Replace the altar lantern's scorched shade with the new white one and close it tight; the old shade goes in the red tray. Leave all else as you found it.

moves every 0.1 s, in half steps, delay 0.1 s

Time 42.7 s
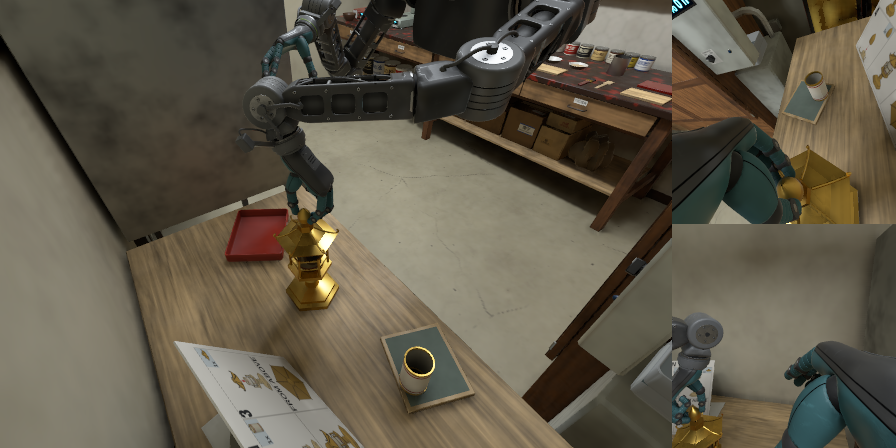C542 R478567457510576435414474456096t515488623i521606624m504606625r487607622e513598566 L484609381475597508409474532020t517470624i524434626m506435625r490457556e561549388

hold
Rm500497500
Ri498500500m500480498r500487501
Ri496500500m501453483r500460494
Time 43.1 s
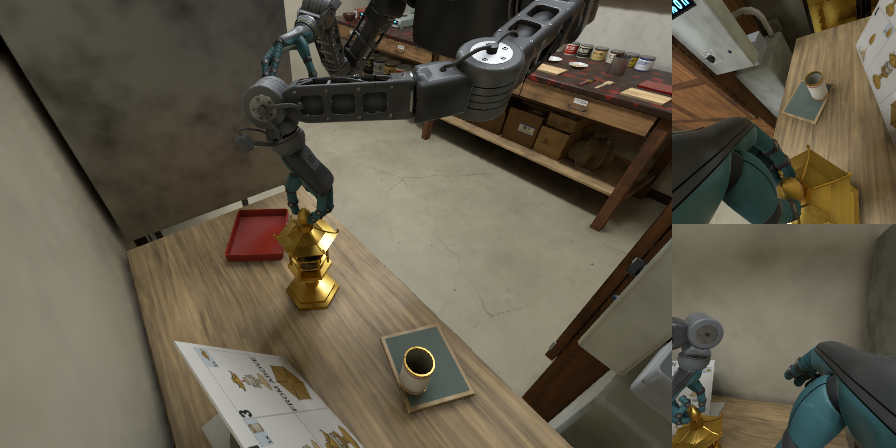C542 R478567457510576435414474456096t515488623i521606624m504606625r487607622e513598566 L484609381475597509409474532021t516470624i524434626m506435625r490457556e561549388

Ri495500500m502445459r502440468
Rm502463455r503452451 Lt500488497i498509497m501505498
Ri498500500m501487469r503479455
hold
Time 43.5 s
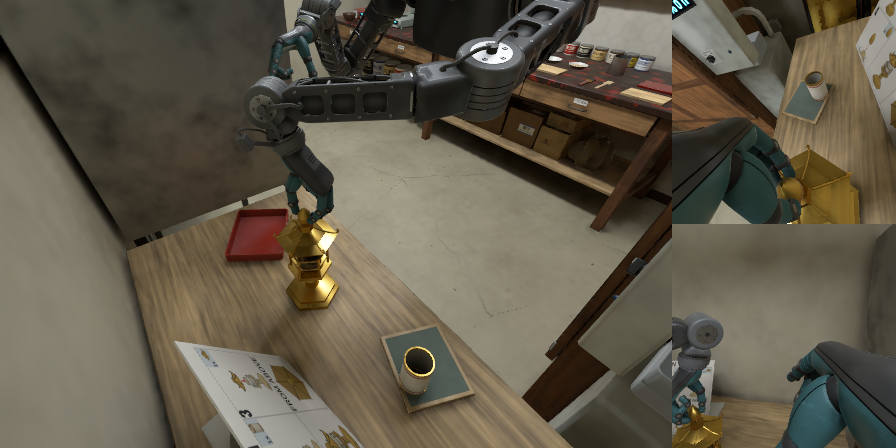C542 R478567457510576435414474456072t515488623i516604624m506546587r489544590e513598566 L484609381476597509409474532021t516470624i524435626m506435625r490457556e561549388

Rr500500492
Rt500502501i500498501r500500498 L500498500
Rt500512501i500489501 L500492500500504500500
Ri500488501 L500482500500512500500e504484491
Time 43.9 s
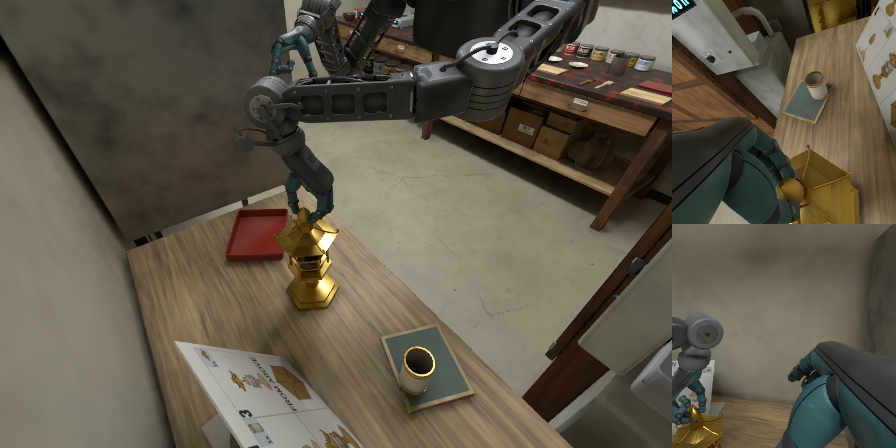C542 R478567457510576435414474456071t515488623i515605624m506544574r490540567e513598566 L484609381476597509409474532021t514471624i524435625m507435625r490457556e561549388

Rt500512501i500487500 L507468503500526500500
Ri500495500 L521458511500538500500
Rt500506499i500494500 L549468529500546500500
Rt500502500i500492500r500500499 L578484546500546500500e576496441
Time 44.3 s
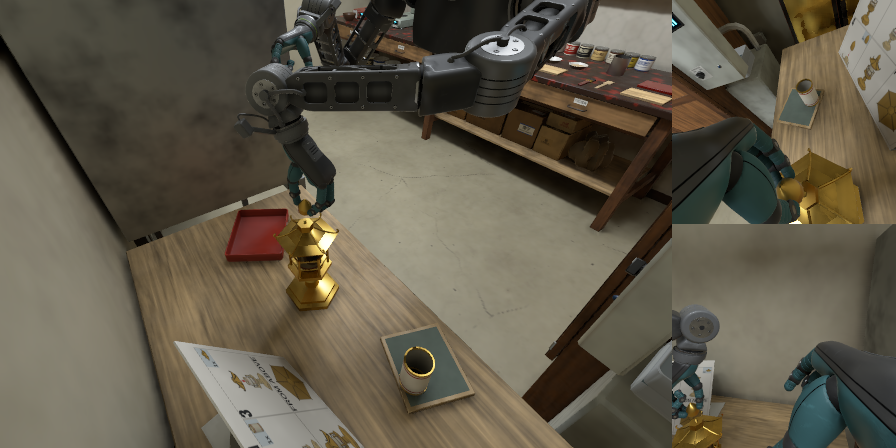C542 R478567457510576435414474456049t515503625i515589625m506544574r490540567e513598566 L486603382477597512416474547020t514471624i524435625m507435625r490457556e564546384

R499508491t500503500i500497500 L591518554500546500500e578492444
R498518478501498497500t500503500i500496500 L585552553502546499500e568498458
R496534453500496493500t501518499i501484499m501500498r500500498 L570584544502548499500t503487496i499507498
R494550430500496488500t500502499i500502500m501500500r500500501 L551604532502548499500
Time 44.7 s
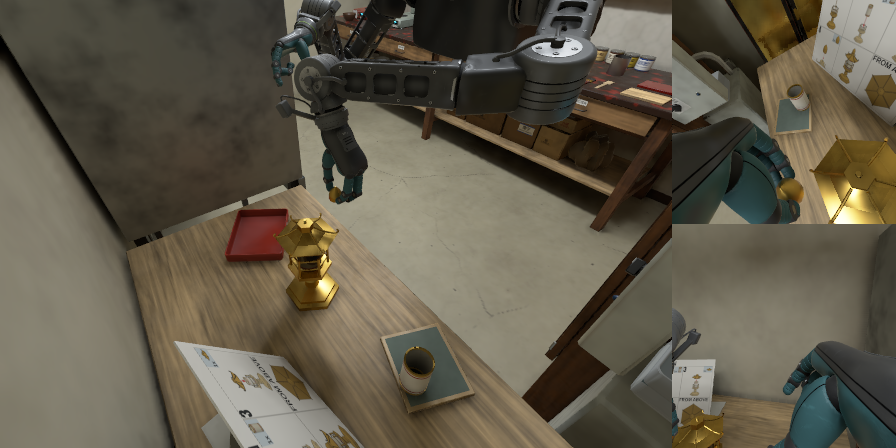C542 R477569455511576435414474456042t515507625i515584625m506544574r490540566e513598565 L503606393482597519436474572020t514471624i524435625m507435625r490457556e579545373

R492566411499496487500r500500501 L535618523502548499500
R490574398499494487500t499492500i499510500m500500501 L524622516500548500500
R489580391500494486500 L519624512500548500500
R491580390499494484500 L516624511500548500500
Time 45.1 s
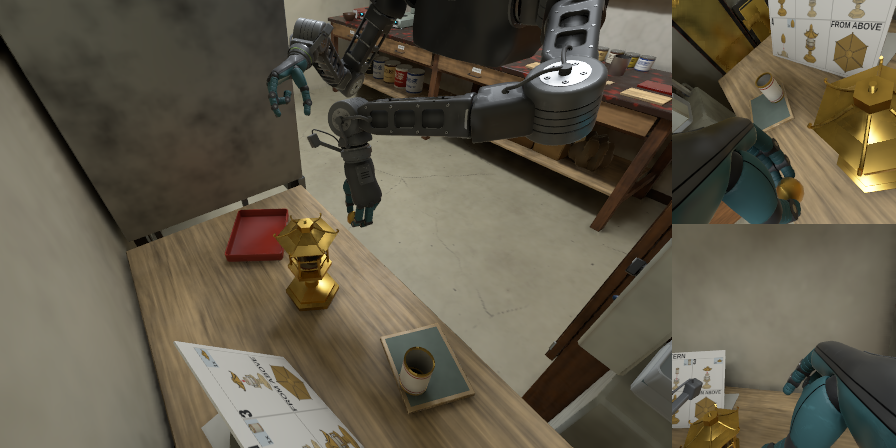C542 R476581437520574436414482452040t515509624i515585625m507544574r490540566e513601553 L512629398490597524465474590020t515470624i524435625m507435625r490457556e585553372

R491580390499494484500e490490428 L515622509500546500500
R492580392499492484500e461470442 L513616509500544500500
R488576397500494486500e448460447 L509598506500534500500
R487570407499496487500e453458444 L503576505501518502500
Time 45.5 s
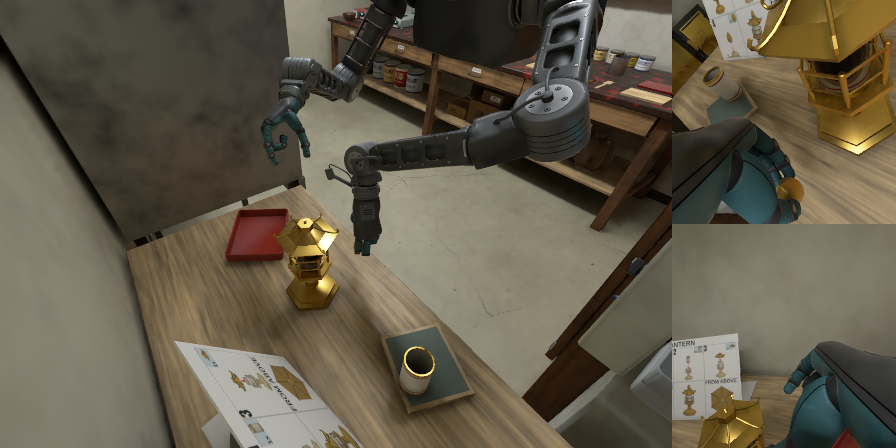C542 R475598414533571438415493447042t515508624i515585625m507544574r490540566e510598538 L516655400500597526496474596020t516470624i524435625m507435625r490457556e587562375

R491556425498496489500e475468445 L503554501499506503500t501488497i499508498
R493540448500498493500e493480455 L502538499
R495522470500500496500e501490471 L500522500
R497510488 L500510500500500500500
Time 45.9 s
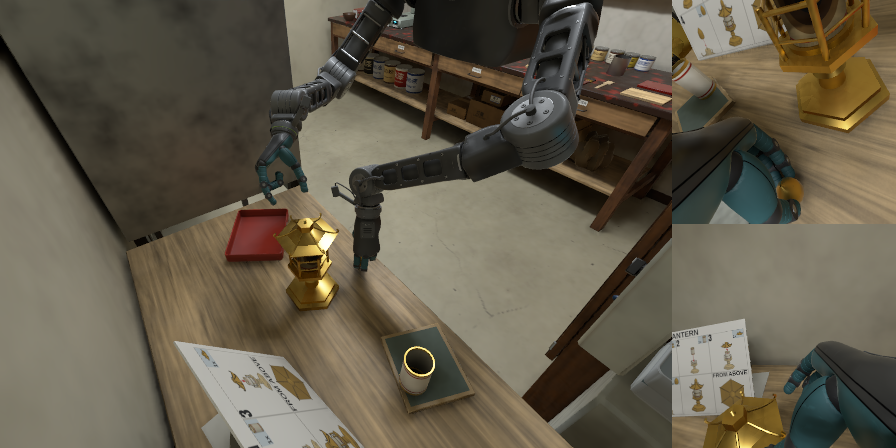C542 R474609398540569439417499444042t515508624i515585625m507544574r490540566e504591527 L516668401501597526504474596020t515471624i524435626m507435625r490457556e586567379

hold
hold
R502500499t500502500i500498500 Lt501488497
R507502489t500505500i500494500 Lt500494499i499504499m500502499
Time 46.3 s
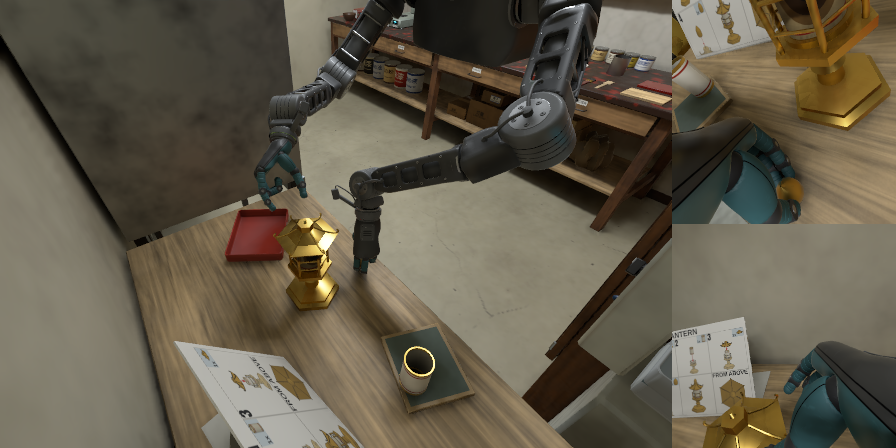C542 R473611397541568439417500445042t515508624i515585625m507544574r490540566e504591526 L516669401501597526504474596020t515471624i524435625m507435625r490457556e585568379

R514506477t500505500 Lt500501500i500499500m500499500
R526510462t500504500i500495500 Lt500502500i500497500m500497500
R532514454t500503500 L500498500t500504500i500496500m500495500
R532516454t500499500i500499500 L500486500t500511500i500489500m500488500r500501503
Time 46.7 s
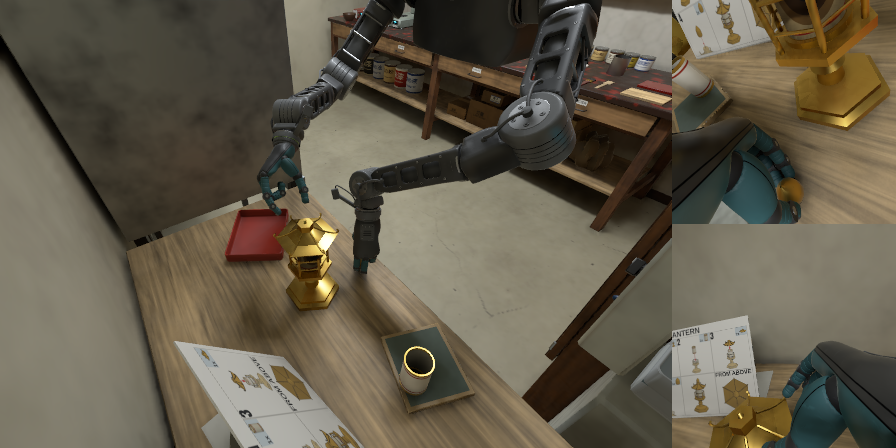C542 R476612392541568439417500445034t515513624i515579625m507544574r490540566e506590522 L516669401501597526504474596024t515473625i524433626m507434625r490457556e585568379

R525514461t501507499i501492499m500500499r500500499 L499468498t500523500i500479500m500479500r500503506
R519514469t500502500i500499500m499500500r499500500 L499446498t500529500i500473500m500473500r500503507
R516510476t501508499i501493499m500500499r500500499e498490482 L502432499t500521500r500501506
R510506486t500499500i500504500m500500501r500500501 L500436500r500500504
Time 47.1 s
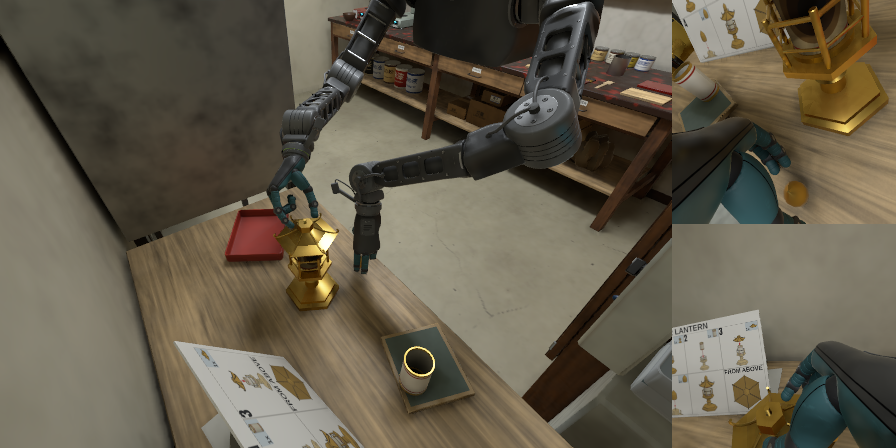C542 R482615384540568439417500445027t515517624i515574625m506544574r490540566e510589514 L516663401501597526504474596069t515495625i524411626m507411625r490460561e587565377

L500454500e503474486
Ri499505501 L498478501r500500502
R500500500 Lr500500501
L500500500
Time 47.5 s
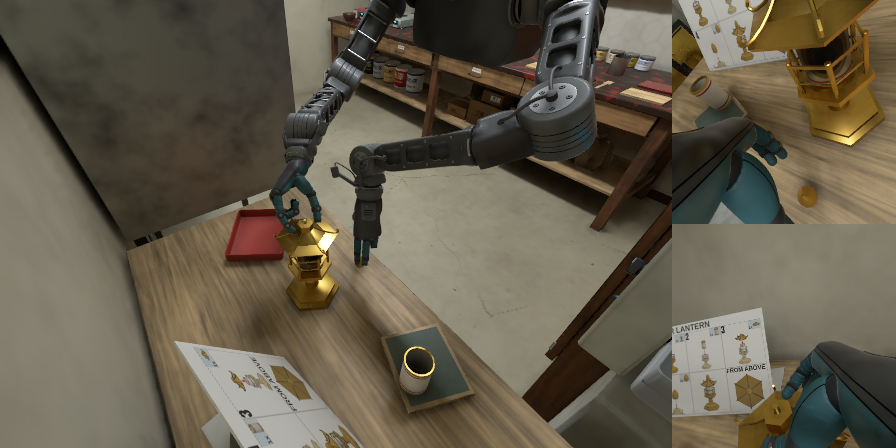C542 R483616382540568439417500445029t515517624i515578625m506544575r490540566e509588513 L516653401501597526505474596088t515505625i524402626m507402625r490460565e588560374

hold
Rt500505501i500495500
R500500500500498500500
R502500499t500505500i500494500
R500500500500500500500t500505500i500494500
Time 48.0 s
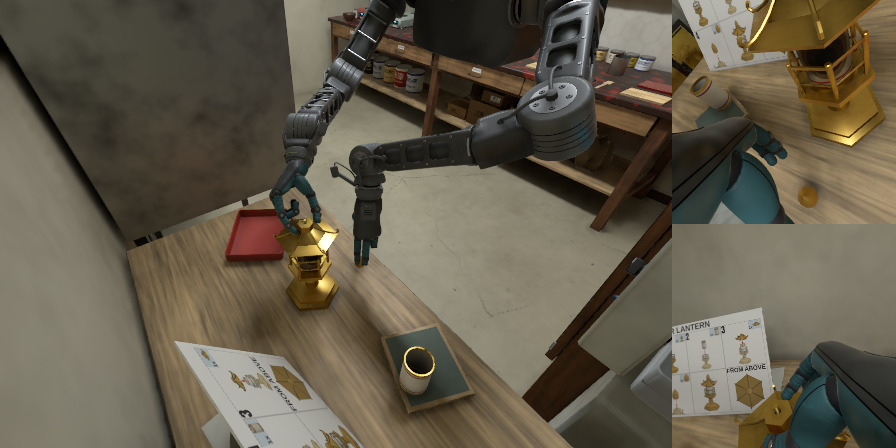C542 R483616382541568439417500444024t515520625i515575626m506544575r490540567e509588513 L516653401501597526504474596088t515505625i524402626m507402625r490460566e588560374

Rt500505500i500494500
Rt500504500i500494500
Rt500505500i500494500
Rt500505500i500499500
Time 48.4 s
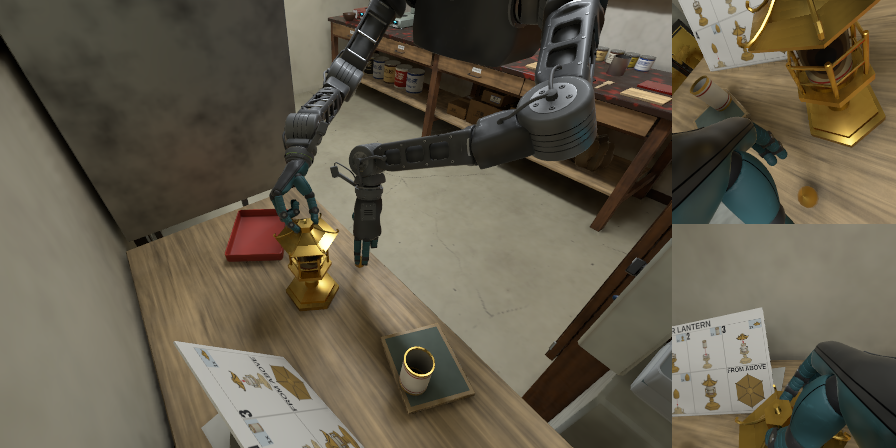C542 R483616382541568439417500444016t515525625i515568626m506544575r490540567e509588513 L516653401501597526504474596088t515505625i524402626m507402625r490460566e588560374

Rt500504499i501494499m500500499r500500499
Rt501511497i502486496m500500497r500500497
Rt501518494i503479493
Rt501520494i503479493m500500497r500500497
Rt501521494i503479493m500500497r500500497
Rt502521494m500500497r500500497
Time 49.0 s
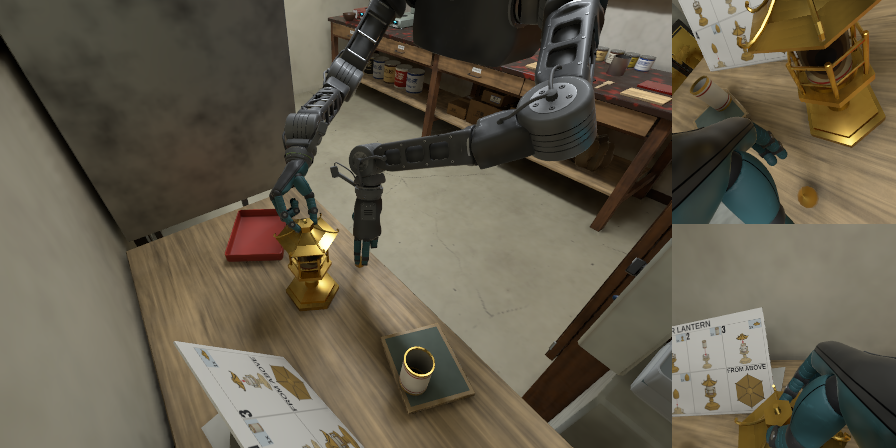C542 R483616382541568439417500444013t515527624i515566626m506544572r490540563e509588513 L516653401501597526504474596088t515505625i524402626m507402625r490460566e588560374

Rm500500497r500500497
Rm500500497r500501497
Le517524504
Rm500500497r500501497 Le532548510
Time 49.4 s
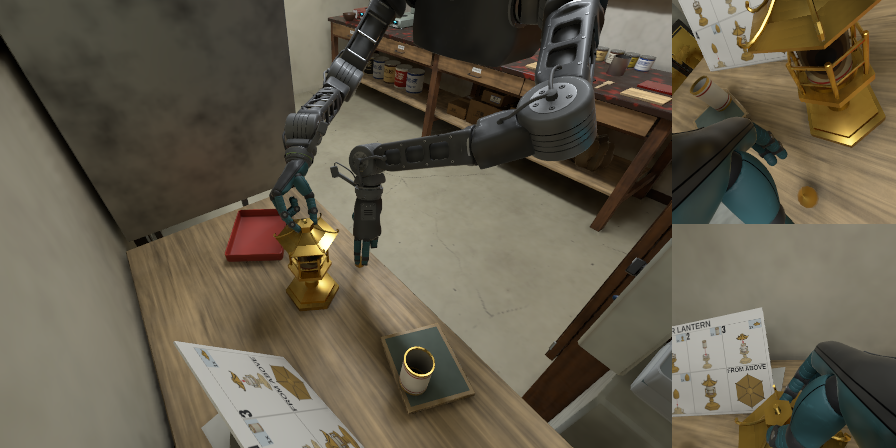C542 R483616382541568439417500444013t515527625i515566625m507544568r490541559e509588513 L516653401501597526504474596088t515505625i524402626m507402625r490460566e588560374

L503502501e539562518
Rm500500497r500501498 L501502502500498500500e537560522
L502502499e536558527
Le533558531
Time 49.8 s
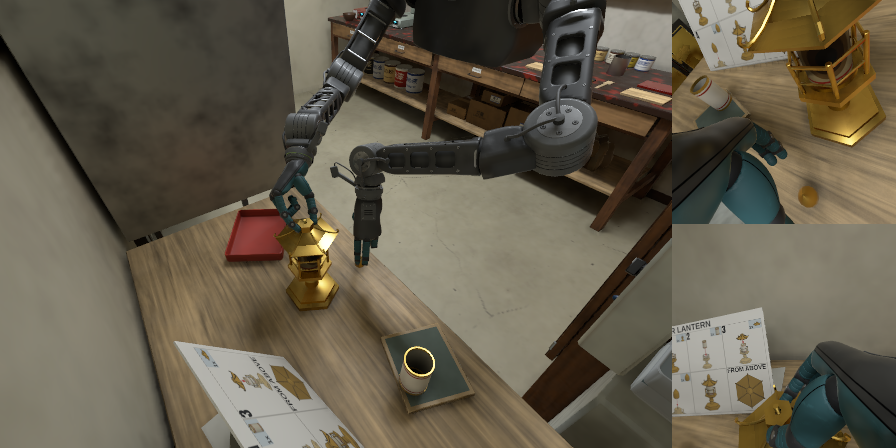C542 R483616382541568439417500444013t515527625i515566625m507544564r490542556e509588513 L516653401501597526504474596088t515505625i524402626m507402625r490460566e595571377

Rm500501499r500501500 Le531558535
L501502502e529558539
Le528554544
Le525554551
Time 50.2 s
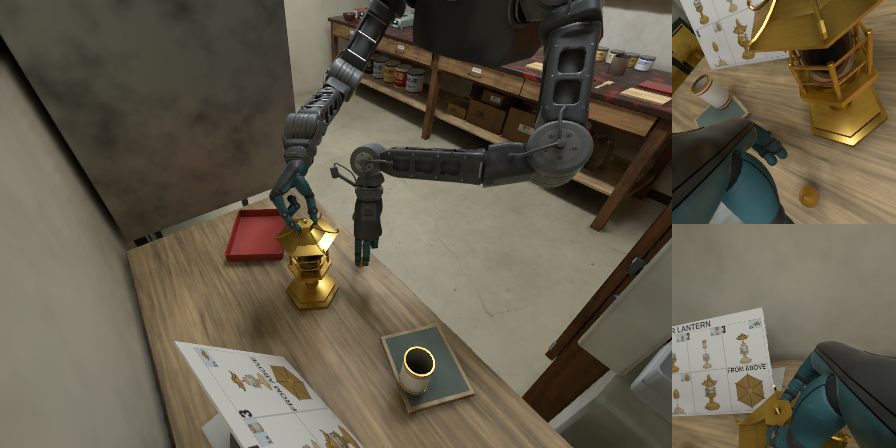C542 R483616382541568439417500444013t515527625i515566625m507545563r490543556e509588513 L516653401501596526504474596088t515505625i524402626m507402625r490460566e601583384

L502502499e522552554
L503502501e520550558
L503500501500498500500e516548563
Le512546568
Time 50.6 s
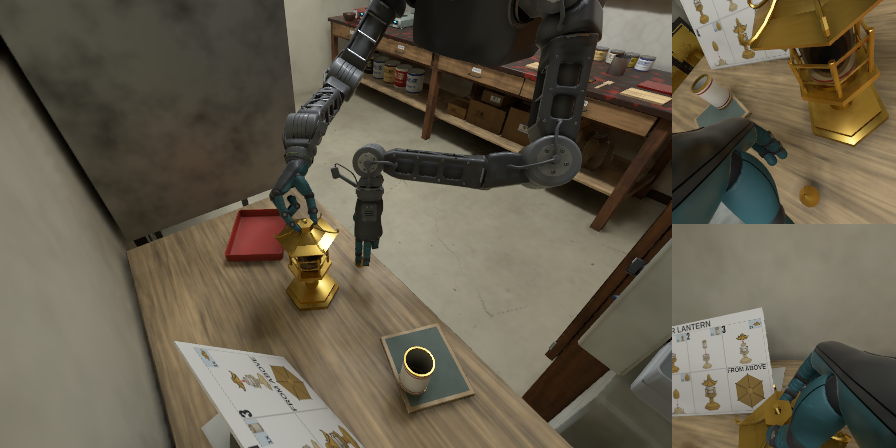C542 R483616382541568439417500444013t515527625i515566625m507545563r490543556e509588513 L516653401501597526505474596088t515505625i524402626m507402625r490460566e606594395

L501502502499500498500e510544572
L503502501e505540577
Le502536579
L503502501500500500500e500528575
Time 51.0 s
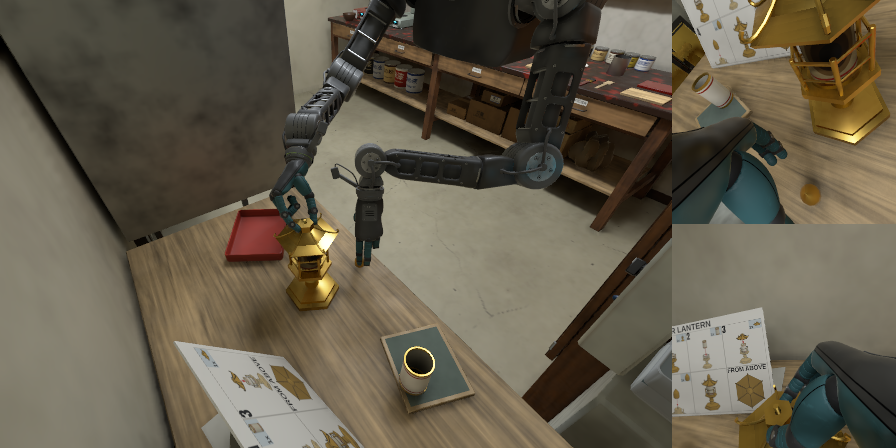C542 R483616382541568439417500444013t515527625i515566625m507545563r490543556e509588513 L516653401501597526504474596088t515505625i524402626m507402625r490460566e608603410

Le497516549
hold
hold
hold
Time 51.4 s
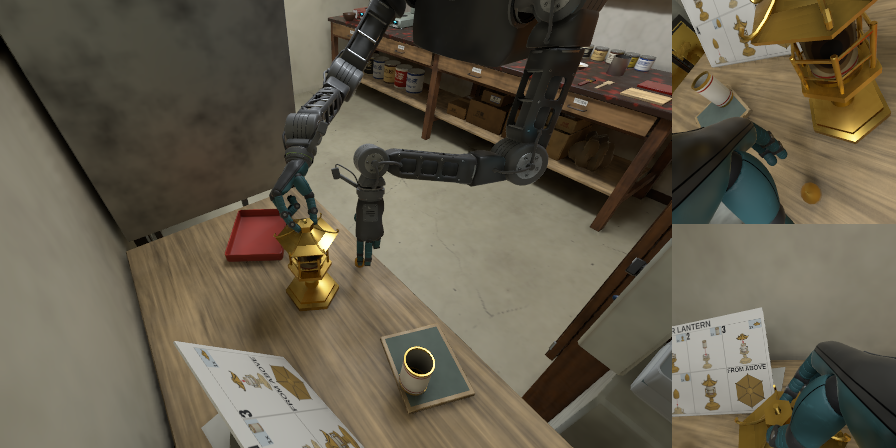C542 R483616382541568439417500444013t515527625i515566625m507545563r490543556e509588513 L516653401501596526505474596088t515505625i524402626m507402625r490460566e608607420

R500482500 L498486497498498508500
R500460500 L494468490496496519500
R499424498 L488444477491496534500
R497402502500502500500 L479426466486494546500
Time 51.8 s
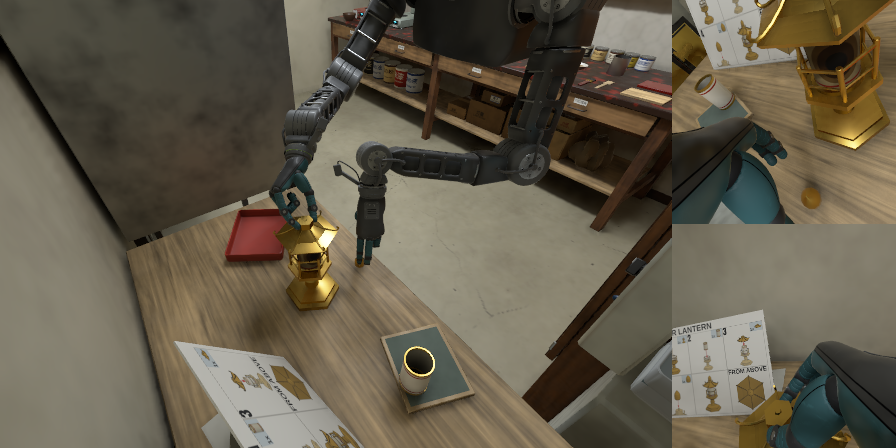C542 R483612382541568439417500444013t515527625i515566626m507545563r490543556e508588513 L515650400495597525505475597088t515505625i524402626m507402625r490460566e610607420

R479394523500514500500e475488513 L469416451483494556500
R456408551500526500500e461488536 L462418443482492561500
R434438576502542499500e453492560 L458428441483492560500
R423462593502554499500e463498565 L460442443485494554500
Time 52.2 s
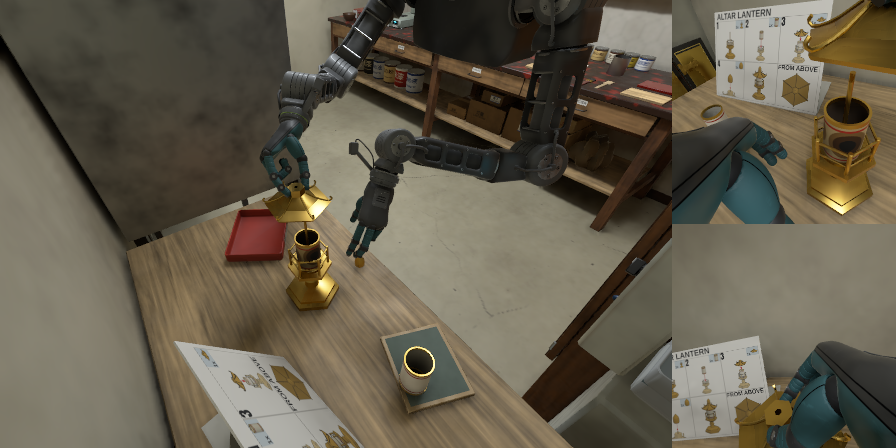C542 R479593387534568435412500453013t515527625i515566626m507545563r490543556e503586517 L508633391459590513508489599088t515505625i524402626m507402625r490460566e620607419

R418476599500560500500e479506560 L467460455489496542500
R418478599501560502500e492510547 L478476469492498529500
R415480598501562502500e500512533 L488488484495498515500
R416478595500562500500e502508522
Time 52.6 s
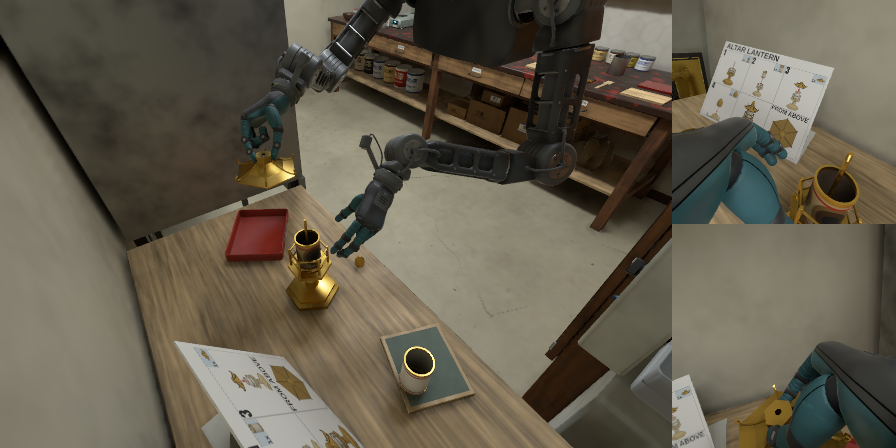C542 R461586406506568427400500492013t515527625i515566626m507545562r490543556e498586529 L500623381433574505506499600088t515505625i524402626m507402625r490460566e623606418

R421478589500558500500e500504514
R430482581503552501500e497500507 L500502500
R445486560503540501500e497498502
R463490539500526500500
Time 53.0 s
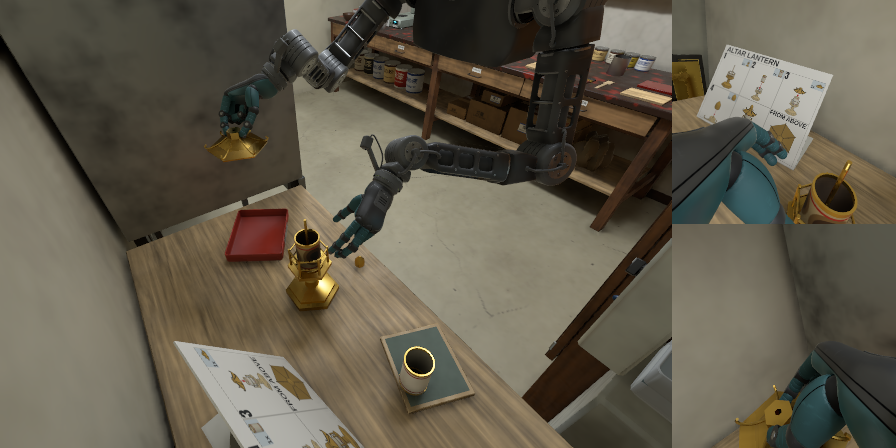C542 R444582425476568430405500532013t515527625i515566626m507545562r490543556e498587533 L500622380431572504506500600088t515505625i524402626m507402625r490460566e623607419

R481496519500514500500
hold
hold
hold
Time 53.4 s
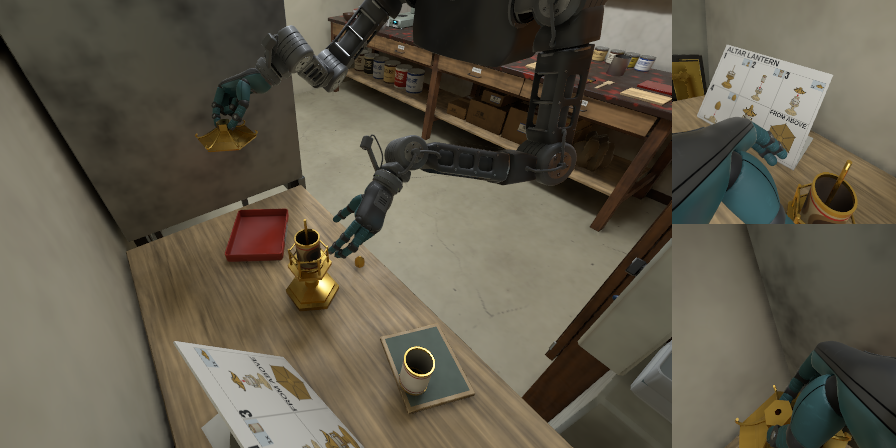C542 R439580431468568434410500544013t515527625i515566626m507545562r490543556e498587533 L500622380431572504506500600088t515505625i524402626m507402625r490460566e623607419

L488504503t500496499i500505499m499505500
L473510505t500490499i500509499
L456516509i500504500m500505500
L449520508500502500500t500496500i500504500m500505500
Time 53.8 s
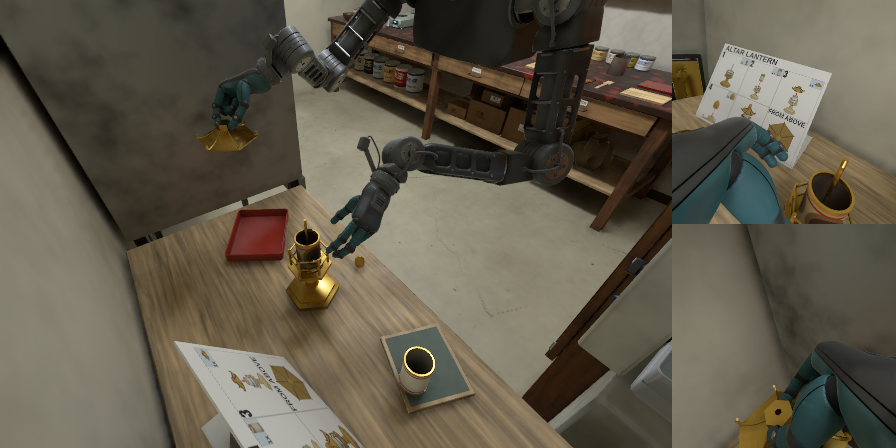C542 R439581431468568434410500544013t515527625i515566626m507545562r490543556e498587532 L497623381431572504506500600078t515500625i524408625m506406625r490460566e621607419

L450520507t500497500i500504500m500502500
L458520505t500493500i500506500m500504500r500500499
L467516504t500499500i500500501m500502500r500500501
L473512503t500502500i500498500r500500501
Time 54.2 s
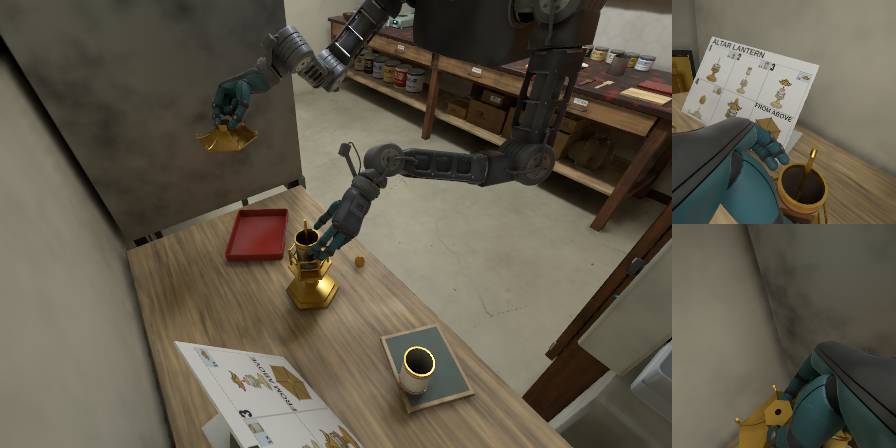C542 R439581431468568434410500544013t515527625i515566626m507545562r490543556e498587532 L487628382431572505507500600067t515493624i524413625m506410625r490460566e612607421

L485508502
hold
hold
hold
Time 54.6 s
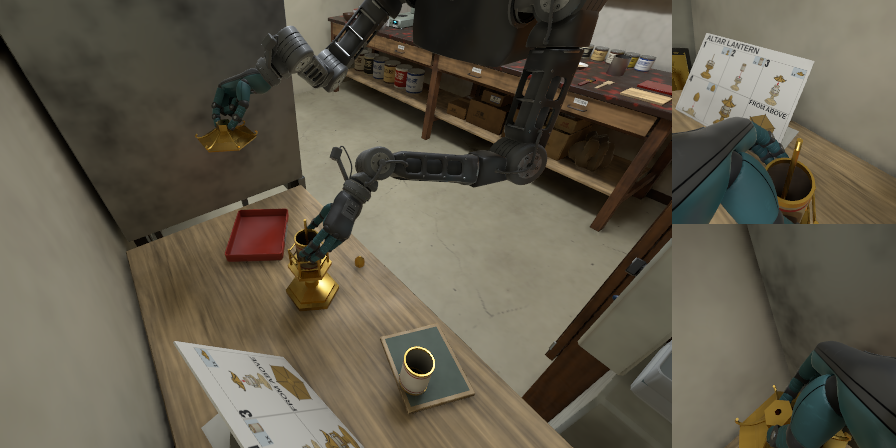C542 R439581431468568434410500544013t515527625i515566626m507545562r490543556e498587532 L484629382431572504507500600069t515495624i524411625m506411625r490460567e608607421

L501500497t500494500i500506500m500505500
L501500494500498500500
L502500496i500506500m500505500r500500499
L502500499500500500500t500495500i500505500m500505500
Li500505500m500505500
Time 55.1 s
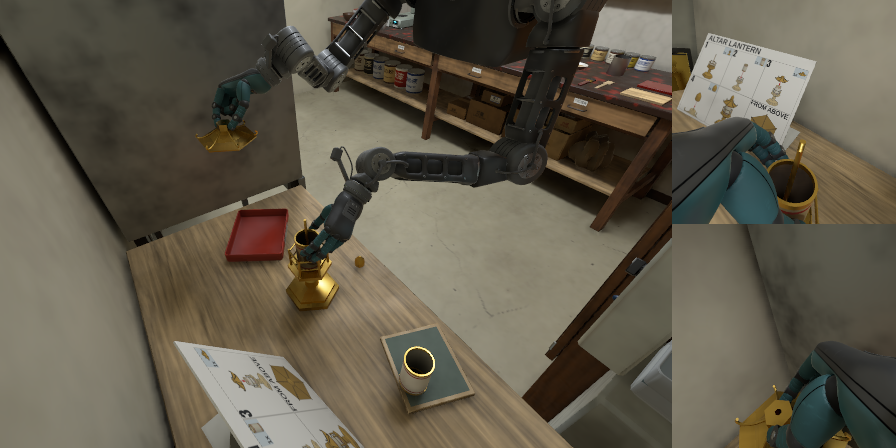C542 R439581431468568434410500544013t515527625i515566626m507545562r490543556e498587532 L484629382431572504506500600058t515490624i524417625m506416625r490460566e608607421

Lt500496500i500505500m500505500
Lt500501500i499500500m500505500
Lt501496500i499501500m500501500
Lt501489499i499504500m500503499r500500498
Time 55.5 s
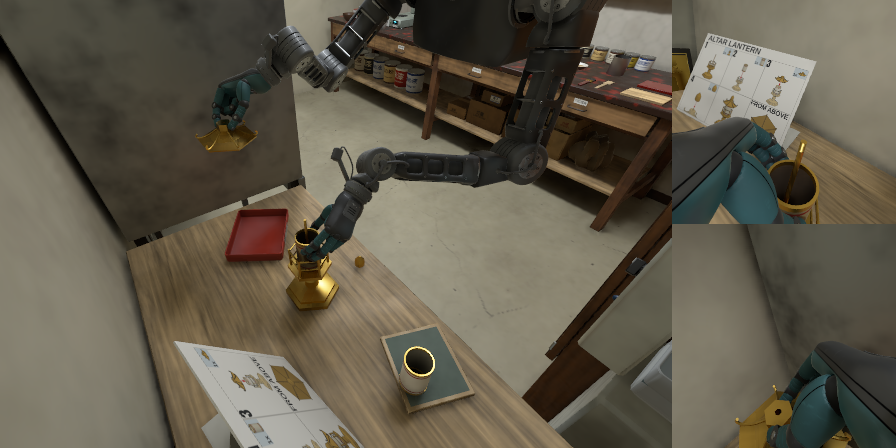C542 R439581431468568434410500544013t515527625i515566626m507545562r490543556e498587532 L484629382431572504506500600052t515488624i524420625m506421625r490460566e609607421

Lt501483498i500507499m500506498r500500497
Li500508499r500500497
Lt501484498i500510499m500509498r500500497
L499496498i499509499r500500497
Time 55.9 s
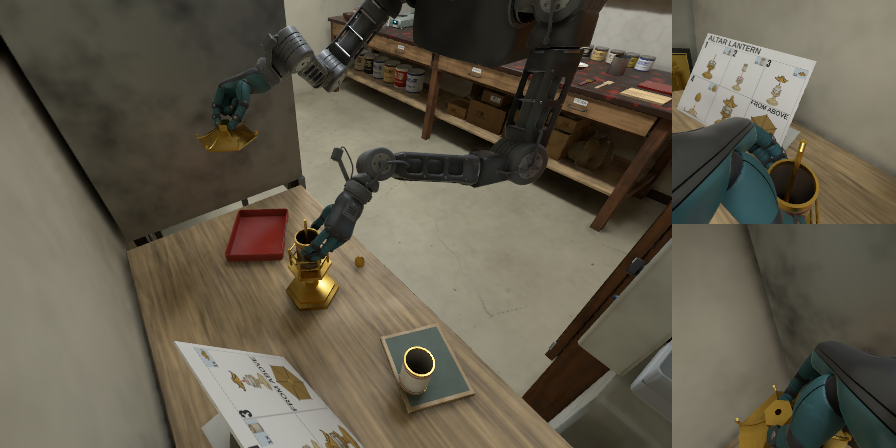C542 R439581431468568434410500544013t515527625i515566626m507545562r490543556e498587532 L484630382431572504506500600050t515486624i524421625m506421625r490460563e609607421

L499484498m500508499r500500497e499498491
L499464498t501483498r500499497e497496488
L499436498e493494485
L499412498r500499498e486494485
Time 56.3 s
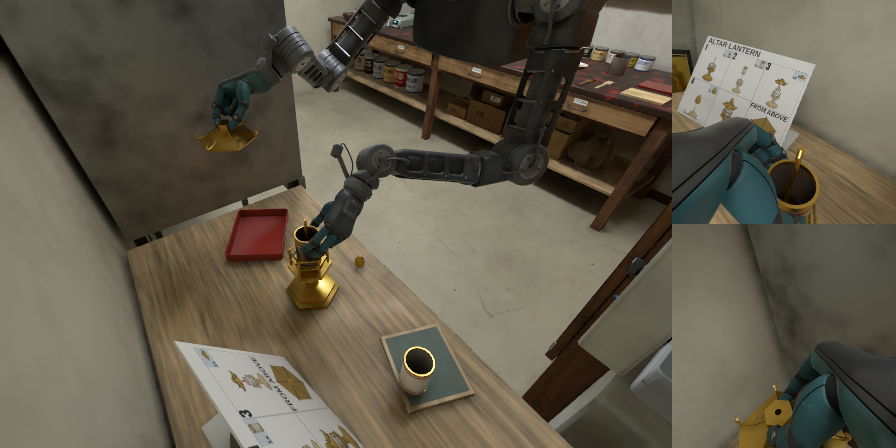C542 R439581431468568434410500544013t515527625i515566626m507545562r490543556e498587532 L484626382431572504506500600050t515486624i524421625m506421625r490459559e608607420

L497392499e477492482
L497380499r500499498e466488479
L497372499e457482477
L493376507501500502500e449478475
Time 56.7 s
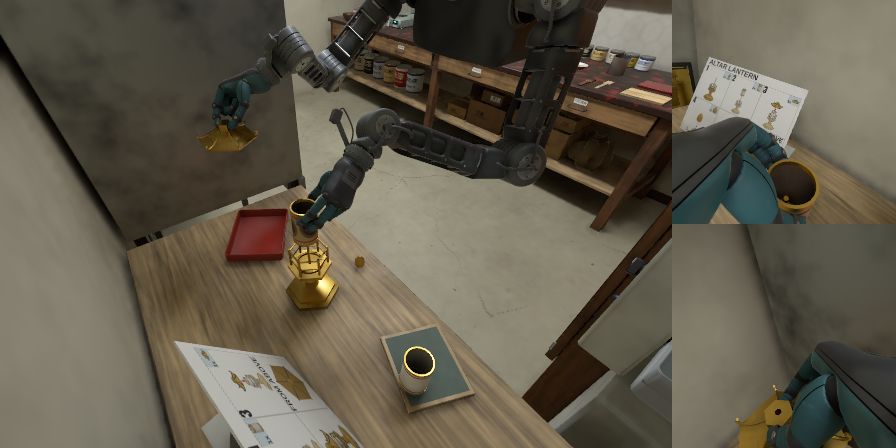C542 R439581431468568434410500544013t515527625i515566626m507545562r490543556e498587532 L484605382431572504506500600050t515486624i524421625m506421625r490458557e604605416

Rt504521493 L472402534501504502500e446472466
L450438564500510500500e443470472
L440496578500514500500e460476478
L439548580500514500500e479492501
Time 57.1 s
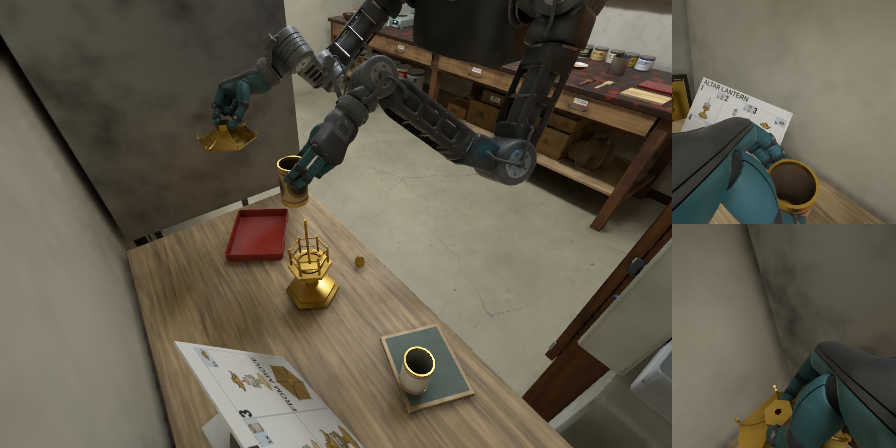C542 R439581431468568434410500544013t516528624i515566626m507545562r490543556e498587532 L479585388431572506509500600050t515486624i524421625m506421625r490457556e593599410

L445582574500514500500e492496498
L447590571500516500500e495498503
L452594563500516500500e492498503
L453598565501516502500e488496503
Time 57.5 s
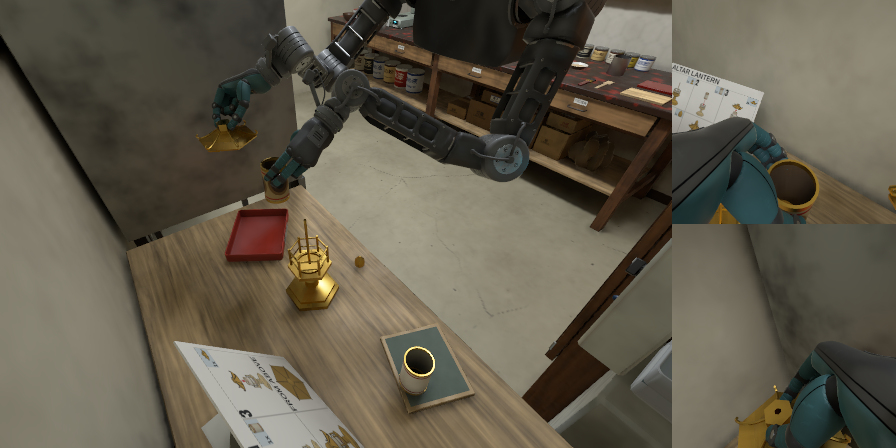C542 R439581431468568434410500544013t516528624i515566626m507545562r490543556e498587532 L468599404432572513519500598050t515486624i524421625m506421625r490457556e589598410

L454600562501516502500e483498511
L454602559500516500500e479502527
Rt501521493 L455602561500516500500e474504538
L457600560500514500500e469502541
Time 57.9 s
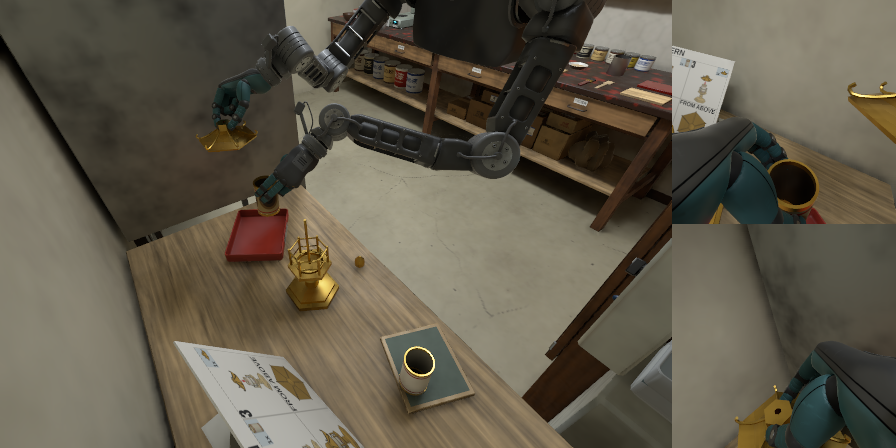C542 R439581431468568434410500544013t516528624i515566626m507545562r490543556e498587532 L458619417434572521530500595050t515486624i524421625m506421625r490457556e586598413

L461592555501514502500e468498539
L464582548501512502500e468496539
L473562536500510500500
L483540525500506500500
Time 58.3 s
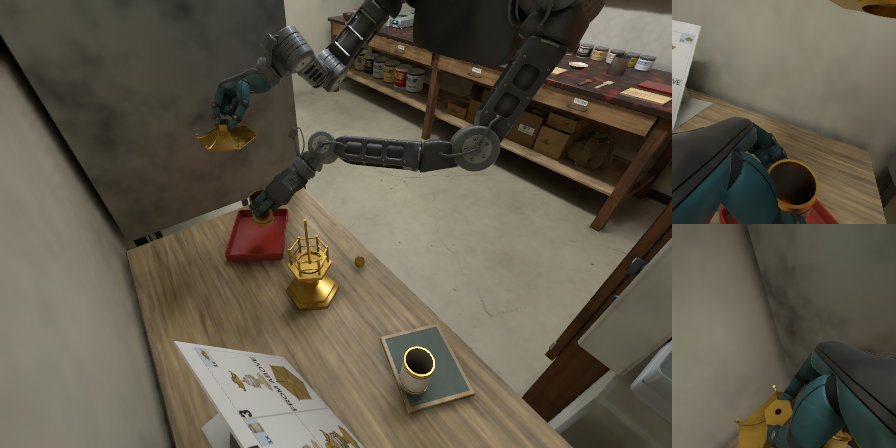C542 R439580431468568434410500544013t515528624i515566626m507545562r490543556e498587532 L449638429436572527539500592050t515486624i524421625m506421625r490457556e579597421

L492518510
hold
hold
hold
